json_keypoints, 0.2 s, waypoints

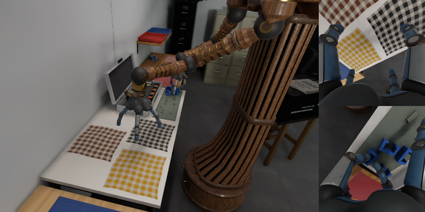R 413 -364 862, 0 -1 -100, 97 -24 0, 19, tips 0 -20 179, 145 0 159, 0 19 179, -146 0 158. L 670 385 1000, 0 0 -100, 0 -100 0, 195, tips 0 110 179, 110 0 179, 0 -110 179, -110 0 179. Base. Camera 577 1213 1640, -1 -85 -53, -100 -3 6
{"right": {"points": [413.1, -362.9, 981.9, 393.9, -358.9, 862.0, 431.6, -368.3, 861.9], "thumb": [0.0, -19.7, 179.0], "index": [144.7, 0.3, 158.8], "middle": [0.0, 18.8, 178.6], "ring": [-145.7, 0.2, 157.8]}, "left": {"points": [670.3, 385.0, 1120.3, 670.2, 277.6, 1000.1, 670.0, 493.0, 1000.5], "thumb": [0.0, 109.7, 178.9], "index": [109.8, 0.0, 178.8], "middle": [0.0, -109.8, 178.8], "ring": [-109.8, 0.0, 178.8]}, "base": [0.0, 0.0, 0.000]}

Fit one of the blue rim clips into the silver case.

{"right": {"points": [412.8, -363.1, 976.1, 393.7, -358.5, 856.1, 431.7, -368.2, 856.1], "index": [146.2, 0.3, 157.8], "middle": [0.0, 19.2, 178.8], "ring": [-146.3, 0.2, 157.8]}, "left": {"points": [670.1, 385.2, 1120.3, 670.1, 277.6, 1000.2, 669.9, 493.0, 1000.4]}, "base": [0.1, -0.1, -0.001]}
